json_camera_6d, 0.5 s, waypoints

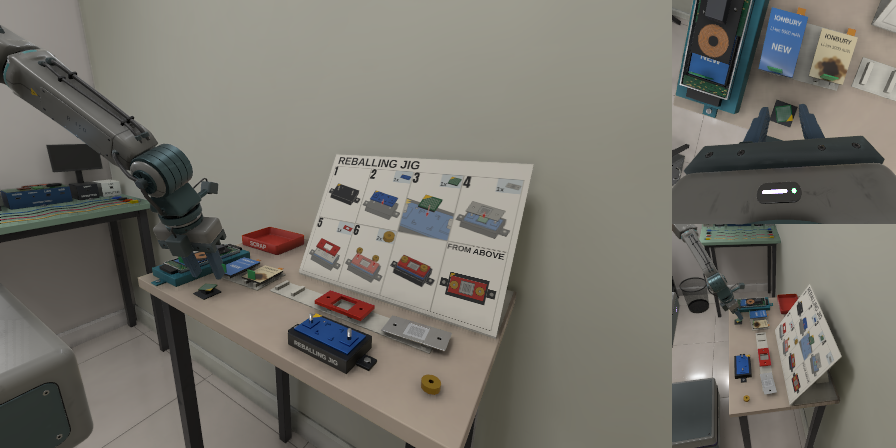R -260 95 645, 9 81 59, 98 5 -22, 42. Base. Camera 1118, 0 -96 -28
{"arm": {"position": [-0.260, 0.095, 0.645], "rotation": [0.204, -0.589, 0.782, 0.975, 0.052, -0.216], "gripper": 0.042}, "base": [0.000, 0.000, 0.000]}

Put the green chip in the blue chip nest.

{"arm": {"position": [-0.261, 0.117, 0.652], "rotation": [0.168, -0.599, 0.783, 0.984, 0.048, -0.174], "gripper": 0.042}, "base": [0.000, 0.000, 0.000]}
